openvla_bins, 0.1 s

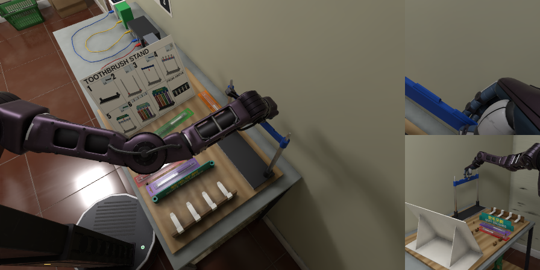R 177 -66 733, -6 34 94, 82 -52 24, 6, tips 12 29 105, 20 47 106, 6 47 106, -9 36 47, -18 35 43. Base. Camera 893, -4 -51 -86

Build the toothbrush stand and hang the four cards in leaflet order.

128 125 124 128 128 128 68 128 123 127 128 134 127 128 134 127 128 128 129 128 128 129 128 128 128
